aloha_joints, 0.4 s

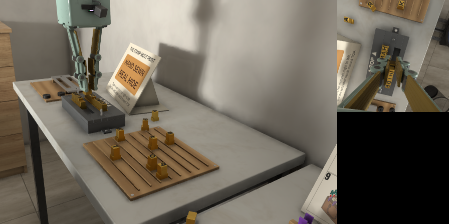R joints -24 43 102 -2 35 109, 754 310 117, 1 -1 -100, -99 -11 -1, 15. Torso joints 148. Camera 450 -512 369, 55 75 -36, 82 -57 6
[-0.412, 0.752, 1.773, -0.032, 0.610, 1.895, 0.09, 0.148]

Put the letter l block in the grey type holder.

[-0.425, 0.789, 1.786, -0.012, 0.564, 2.006, 0.00, 0.148]
